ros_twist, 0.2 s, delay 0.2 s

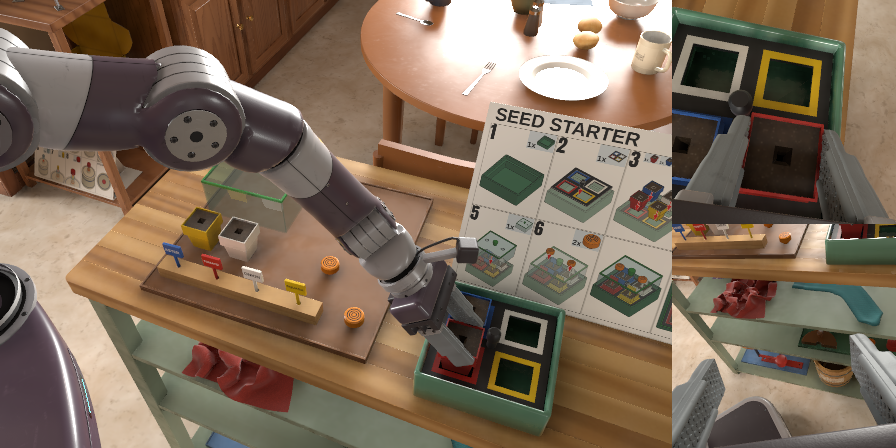R 290 -217 1024, 33 80 -50, 92 -40 -4, 94. L 594 65 937, 46 -46 -76, -70 -71 0, 50. Base. Camera 284 -286 1609, 25 66 -71, 92 -39 -4

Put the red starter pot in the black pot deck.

right_twist: {linear: {x: 0.000, y: 0.000, z: 0.000}, angular: {x: 0.00, y: 0.00, z: 0.00}}
right_gripper: {position: 0.094}
left_twist: {linear: {x: -0.002, y: -0.001, z: -0.061}, angular: {x: 0.00, y: 0.00, z: 0.00}}
left_gripper: {position: 0.038}
cmd_vel: {linear: {x: 0.000, y: 0.000}, angular: {z: 0.00}}
